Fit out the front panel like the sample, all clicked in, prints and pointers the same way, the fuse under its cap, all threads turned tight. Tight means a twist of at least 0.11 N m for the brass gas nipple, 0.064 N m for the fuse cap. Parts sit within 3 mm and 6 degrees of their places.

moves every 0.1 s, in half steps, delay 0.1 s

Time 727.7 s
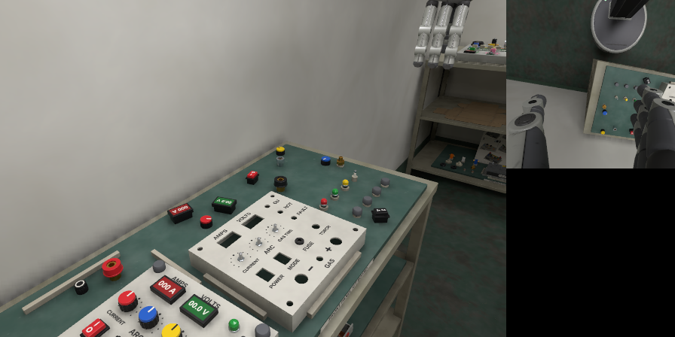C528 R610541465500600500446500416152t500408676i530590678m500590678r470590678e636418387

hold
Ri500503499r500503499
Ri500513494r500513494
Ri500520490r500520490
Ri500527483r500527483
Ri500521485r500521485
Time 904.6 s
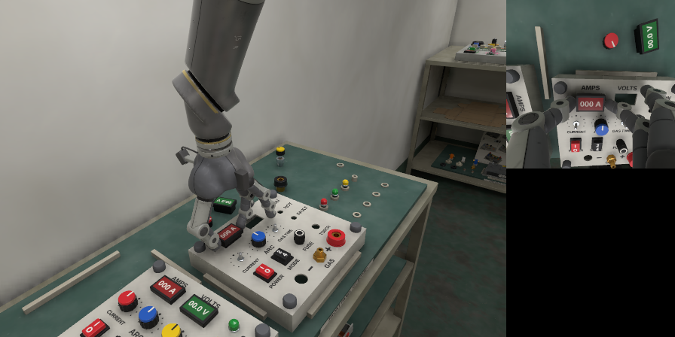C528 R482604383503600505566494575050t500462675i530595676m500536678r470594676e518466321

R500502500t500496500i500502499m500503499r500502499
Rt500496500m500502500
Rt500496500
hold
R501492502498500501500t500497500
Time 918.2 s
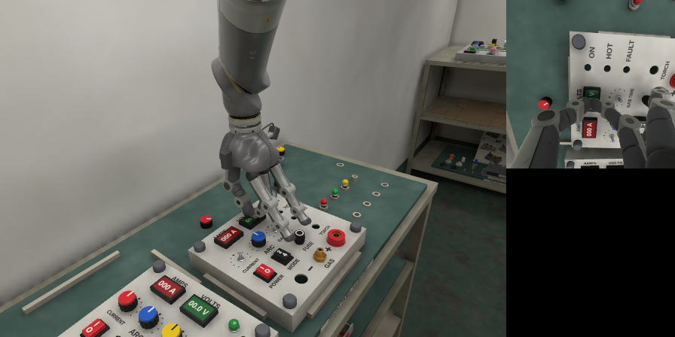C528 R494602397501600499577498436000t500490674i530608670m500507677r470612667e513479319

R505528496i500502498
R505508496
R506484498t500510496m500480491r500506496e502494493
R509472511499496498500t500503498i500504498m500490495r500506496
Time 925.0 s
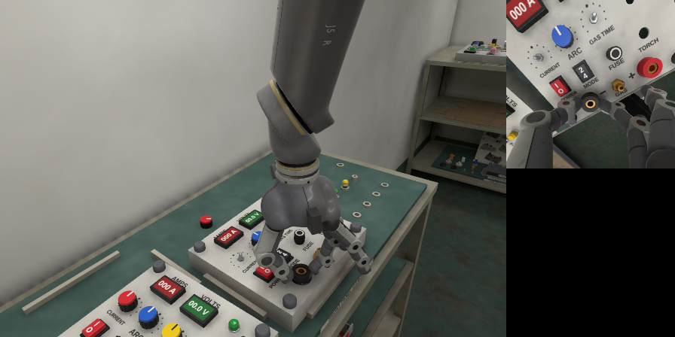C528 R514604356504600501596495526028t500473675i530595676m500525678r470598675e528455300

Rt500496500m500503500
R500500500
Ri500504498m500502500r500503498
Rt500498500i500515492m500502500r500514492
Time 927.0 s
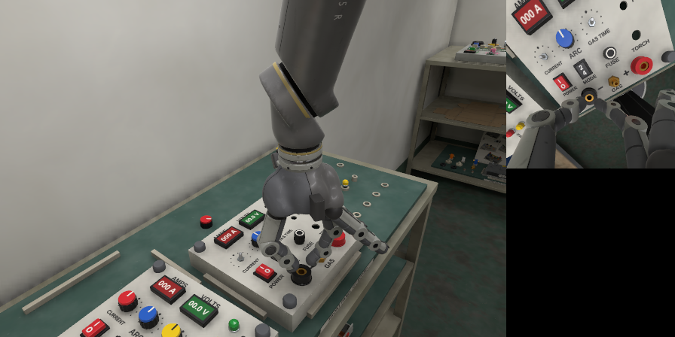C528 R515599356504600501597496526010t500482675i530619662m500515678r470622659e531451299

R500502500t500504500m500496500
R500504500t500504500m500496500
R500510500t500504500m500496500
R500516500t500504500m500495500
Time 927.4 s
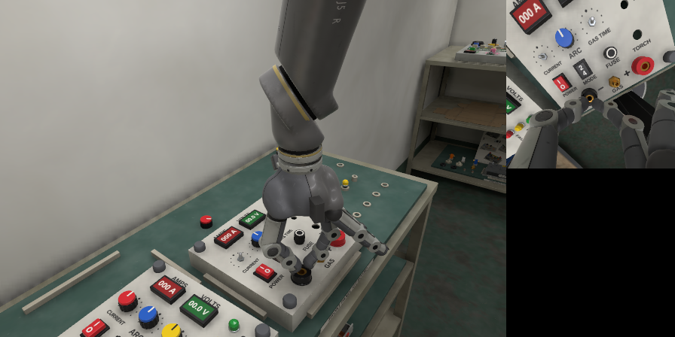C528 R515600356504600501596496526002t500486675i530619662m500511678r470622659e531451299

R500520500t500504500
R504526502t500503501
R503530503
R505536503t500499500m500496499
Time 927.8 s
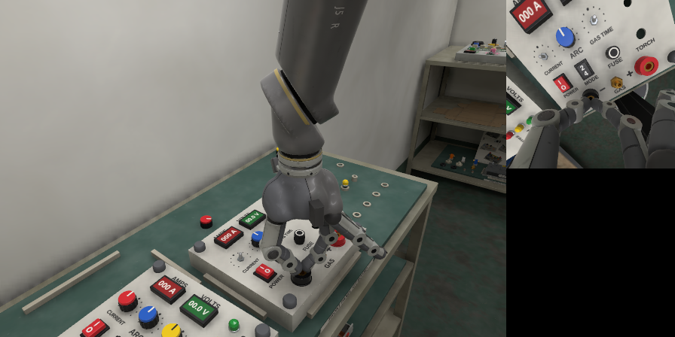C528 R514601356502600500597498526000t500489675i530619662m500510678r470622659e530452300

R505536503t500503499i500503498m500490496r500499500
Rt500507497i500498501m500484493r500496504
Rt500508497i500494504m500484493r500493506
R509530505502500496500t500506499i500492506r500493505
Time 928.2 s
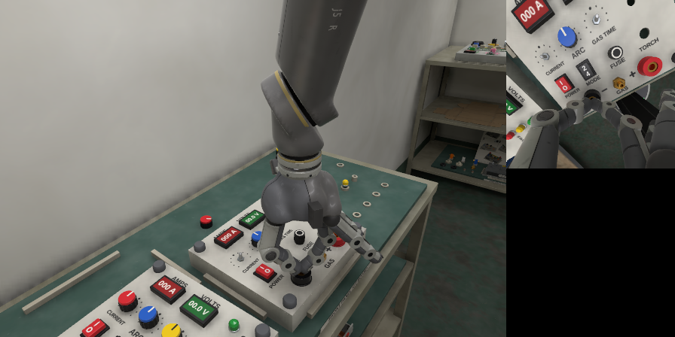C528 R513601356501600500597499526000t500491672i530617663m500508677r470617664e530452301

Ri500492505r500493505
R509530505i500492505r500493505
R509526505i500492505r500493505
R509506505i500492505
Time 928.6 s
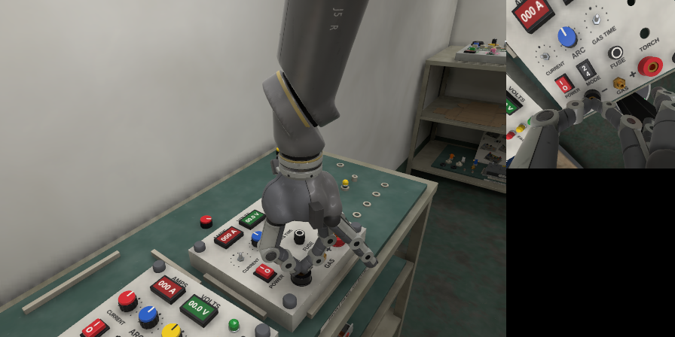C528 R513601356501600500597499526000t500491672i530607670m500508677r470609670e530452301

R509484508i500493504m500485494r500497501
R505474519502502496500t500501500i500502499m500494497r500504497
R501472533500504497500t500490501i500515490m500508499r500512491
R500484565500508497500t500483502i500516489m500518501r500517487
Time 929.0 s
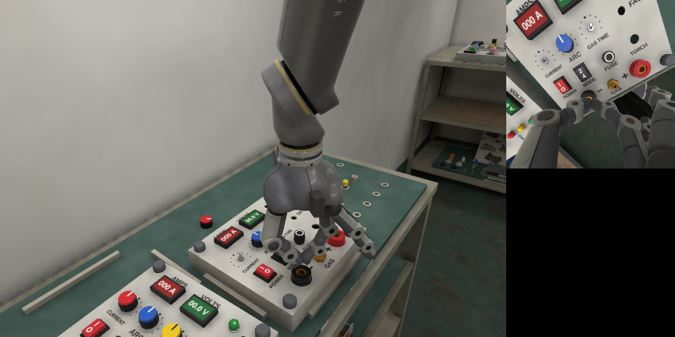C528 R515597360503600501597497525000t500487674i530607670m500509677r470610668e532450302

R499494595500510500500t500484502i500516489m500518501
R499500613500512500500i500511492r500509493
R499500621500512500500e465534576
R501502622500512500500
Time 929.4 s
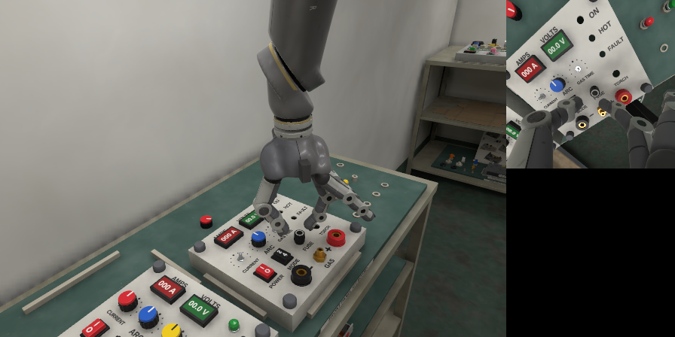C528 R514596380504600500598496517029t500473676i530624658m500526678r470624658e527453312

R499502623500512500500
R499504626502514499500i500502498
R500508625503514500500
R501512622501512502500
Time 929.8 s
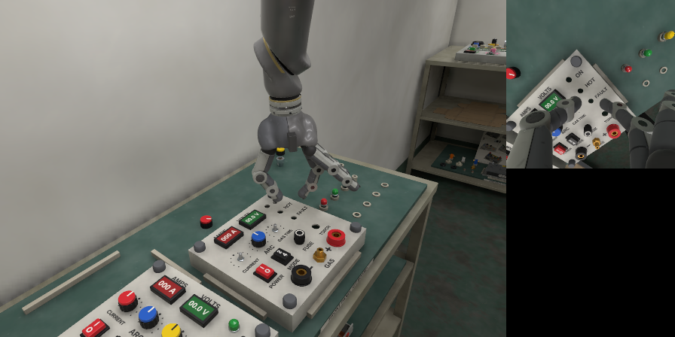C528 R514597411505600500600495506031t500472676i530623659m500527678r470625657e519464336

R501514622501512502500
R500516625501514502500
R499516623501514502500
R499516621501512502500
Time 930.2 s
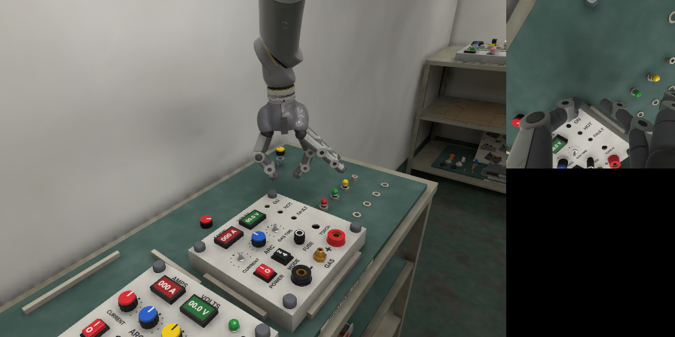C528 R514600435505600499600495497031t500472676i530623659m500527678r470625657e519473352

R501516622503512500500
R499516623503512500500
R497516618501512502500
R497516599501510502500
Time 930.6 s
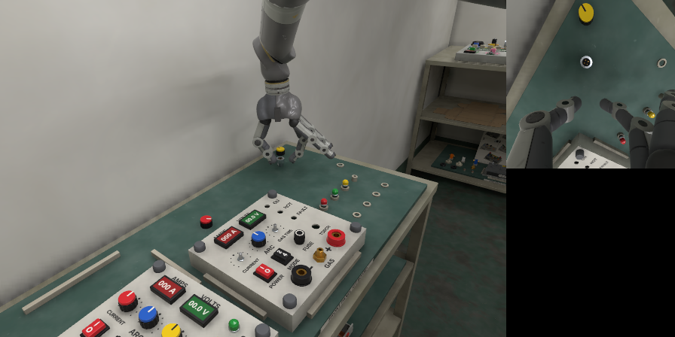C528 R514604465506600498599494487031t500472676i530623659m500527678r470625657e525492378

R497514578501508502500
R496508545
R497504518503502503500
R497502503
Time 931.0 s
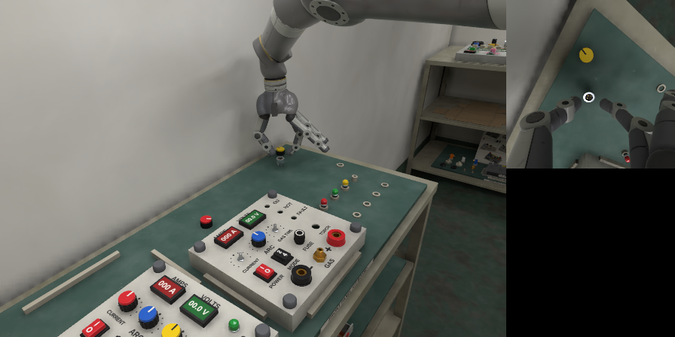C528 R514606476505600498598494483031t500472676i530623659m500527678r470625657e531500388

hold
hold
hold
R501512502
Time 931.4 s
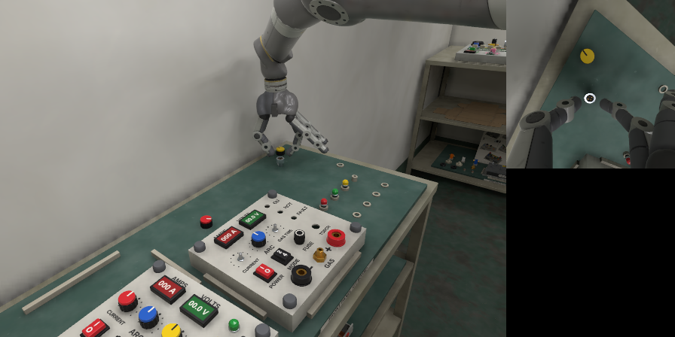C528 R514606476505600499598495483032t500472676i530623659m500527678r470625657e531500388

R501522502502502499500t500501500i500502498
R500526500t500505499i500501499m500494499r500499501
R497522500t500504500i500502498m500497500r500499500
Rt500505500m500496501r500500499
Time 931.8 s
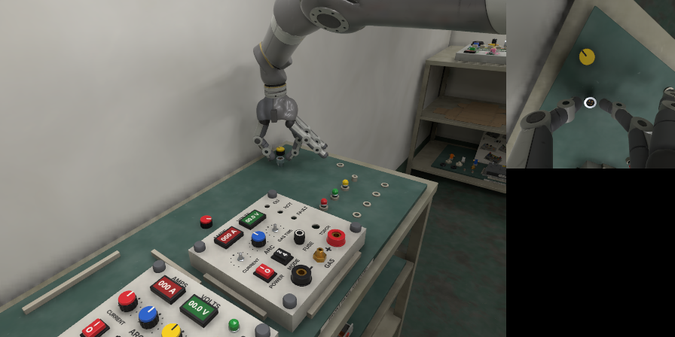C528 R514611476505600499598494482027t500474676i530622659m500524677r470624657e531503388

R500504500500498500500t500505500m500497501r500501499
R500500500t500505500m500495500
Rt500502500m500498500
Rt500506498i500501499m500490496r500497503
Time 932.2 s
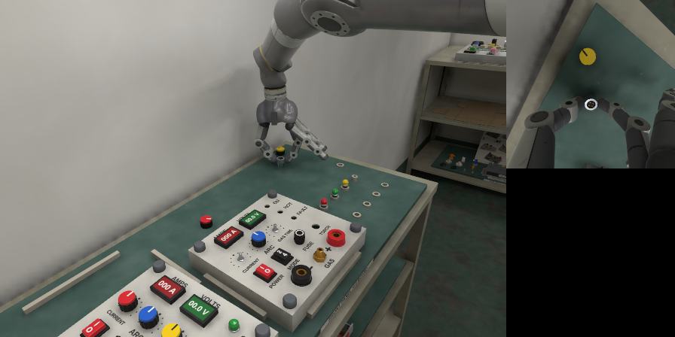C528 R514612476506600499598494483020t500478676i530622659m500522679r470625656e531504388

Rt500512495i500498502m500480492r500493506
R500498500t500517493i500494505m500473488r500493506
R500488500i500492506m500475489r500492506
R500476497t500517493i500492506m500474489r500492506
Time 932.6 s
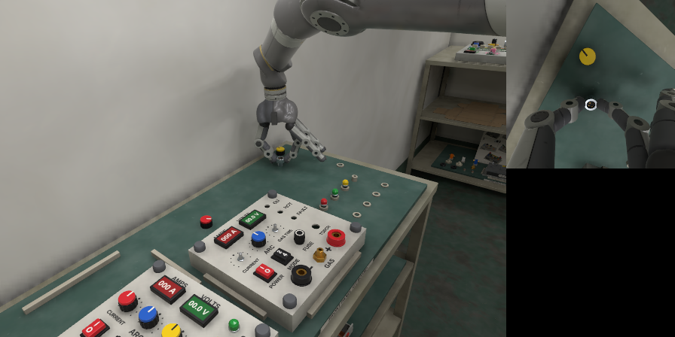C528 R514612476506600499598494483017t500479675i530617664m500520678r470619662e531504388

R503456485500498500500i500494504r500492506e484468477
R506442466500494500500i500498501r500492505
R507446434500486500500r500492505
R511464404499482498500i500503498r500492505
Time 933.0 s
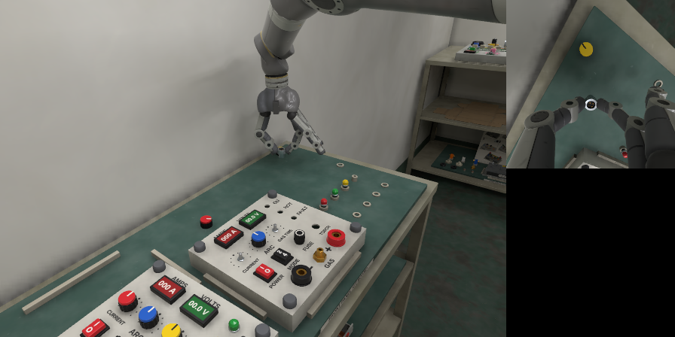C528 R514602471505600500599495486017t500479675i530605672m500520678r470608669e528496383

R514482386497480497500r500492505
R516494379499478496500
R517500377500478497500
R517500374499476498500
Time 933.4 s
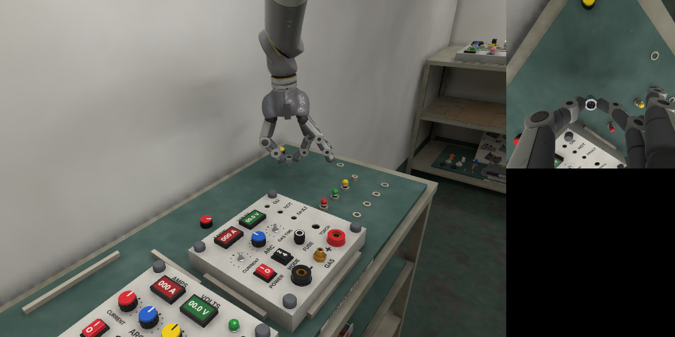C528 R518598446506600501600494502017t500479675i530605672m500520678r470600674e522479365

R518500375497476497500
R517500377497478497500e497452416
R514502376499478496500
R515502378499478496500
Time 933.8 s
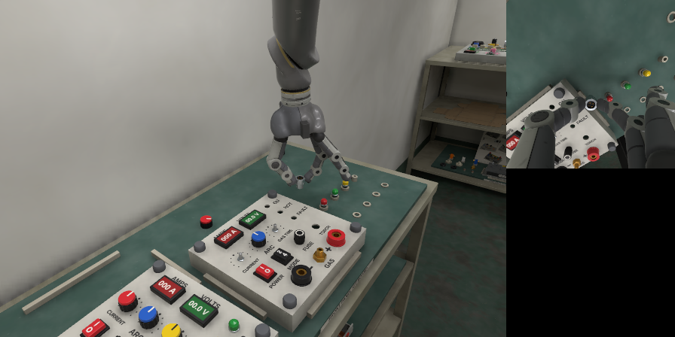C528 R522598415506600502597493521017t500479675i530605672m500520678r470600675e521463341

R516504385499478498500
R515506399499480498500
R511508426499486498500
R505510454499492498500
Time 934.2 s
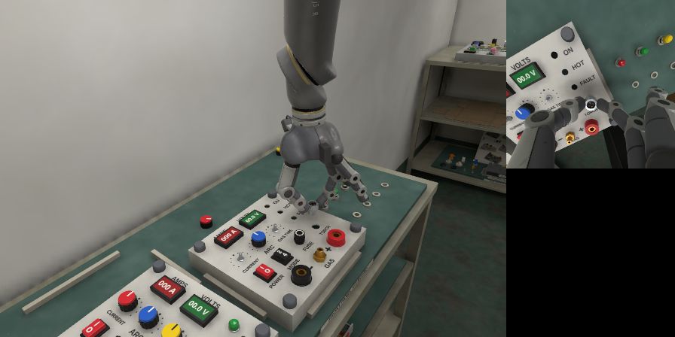C528 R525599394507600504593492535017t500479675i530605672m500520678r470600675e524455328

R503508479
R500504494
R501502502
hold
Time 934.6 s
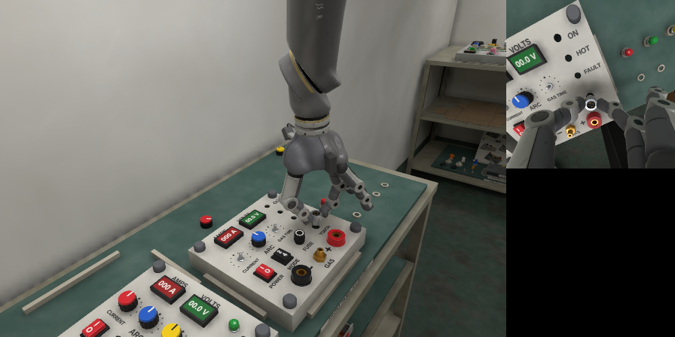C528 R525601391507600503593492537017t500479675i530605672m500520678r470600675e524455326

hold
R500500500
hold
R500504500500498500500
R501506502
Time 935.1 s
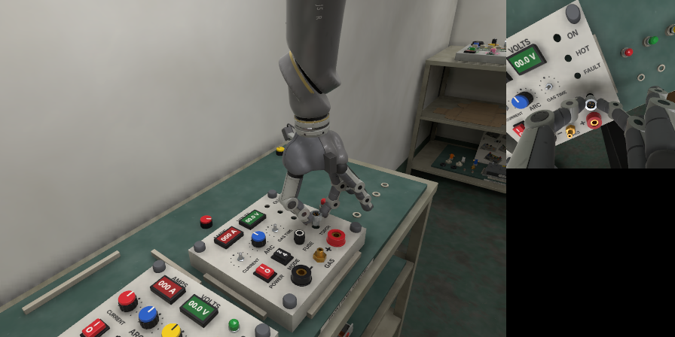C528 R525601391507600503593492537017t500479675i530606672m500520678r470600675e524455327

R501510502500498500500
R500512500
hold
hold
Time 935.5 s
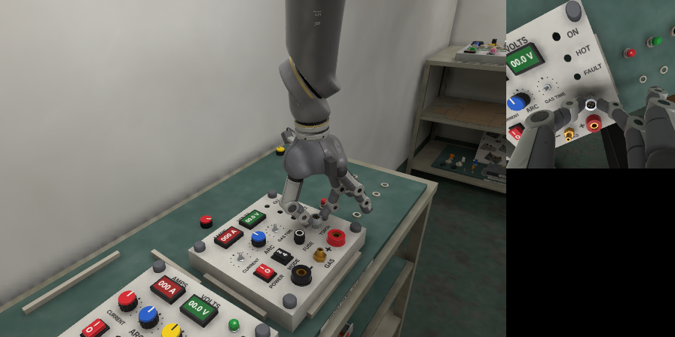C528 R526603391507600503592492538017t500479675i530606672m500520678r470600675e523456328

hold
R501504502
R501508502
R501508502
R501508502
